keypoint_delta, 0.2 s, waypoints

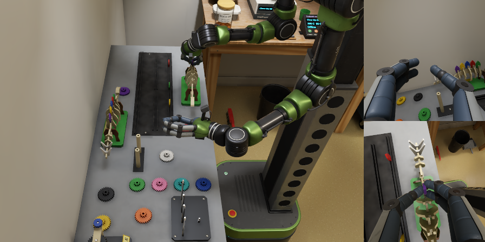R 95 941 1299, 11 88 46, 99 -8 -8, 0, tips 0 -8 145, 12 8 146, -12 9 146. L -9 818 779, -99 -12 1, -3 34 94, 22, tips 0 20 145, 12 -19 147, -12 -19 147. Base. Camera 1945, 4 72 70, 100 -5 0

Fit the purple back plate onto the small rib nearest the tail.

R500506499500498502500498502t500517492i500486494m500487494 L500500500500498496499502504t500500500i500500500m500500500 B500500500
